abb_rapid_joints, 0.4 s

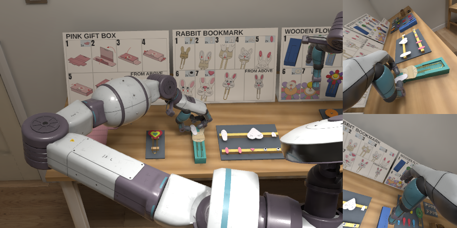R joints 137 38 -75 115 71 -97 73, 705 -51 292, 0 0 -100, 100 0 0, 119, tips 21 -14 152, 30 130 154, 6 130 155. L joints -30 103 57 114 112 -47 -36, 639 331 27, 0 0 -100, -47 88 0, 11, tips 24 -36 133, 26 -80 135, 9 -54 91. Torso joints 288. Base. Camera -373 231 1049, 72 13 -68, 17 -99 -1
T_ROB_R: MoveAbsJ [137.1,38.4,-74.6,114.9,71.4,-97.2,72.7], vmax, fine, tool0;
T_ROB_R: g_MoveTo 119.0;
T_ROB_R: Set_thumb [21.3,-13.6,151.9];
T_ROB_R: Set_index [29.9,129.6,153.6];
T_ROB_R: Set_middle [5.7,130.2,154.5];
T_ROB_L: MoveAbsJ [-30.0,103.3,56.6,114.5,112.3,-46.8,-36.4], vmax, fine, tool0;
T_ROB_L: g_MoveTo 10.6;
T_ROB_L: Set_thumb [24.3,-35.8,133.5];
T_ROB_L: Set_index [26.0,-79.8,135.4];
T_ROB_L: Set_middle [8.7,-53.7,91.2];
Set_torso [287.6];
Set_base [0.0,0.0,0.0];

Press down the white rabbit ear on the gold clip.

T_ROB_L: MoveAbsJ [-29.0,101.6,56.6,114.8,112.7,-48.4,-37.3], vmax, fine, tool0;
T_ROB_L: g_MoveTo 11.0;
T_ROB_L: Set_thumb [24.4,-36.0,133.5];
T_ROB_L: Set_index [26.0,-79.9,135.4];
T_ROB_L: Set_middle [8.7,-54.3,92.3];
